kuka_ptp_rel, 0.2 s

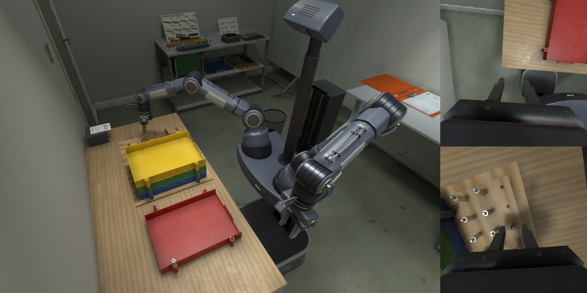R joints 31 52 -17 46 3 61 -29, 553 -597 92, 17 -4 -99, -21 -98 0, 36. L joints -4 -15 -22 114 -24 68 -13, 300 379 282, 14 0 -99, -1 -100 0, 40. Torso joints 485. Base. Camera 680 663 977, -34 -68 -65, -90 44 0

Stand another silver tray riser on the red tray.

R: PTP_REL {A1 0.14, A2 0.50, A3 0.06, A4 0.06, A5 0.05, A6 -0.56, A7 -0.02}
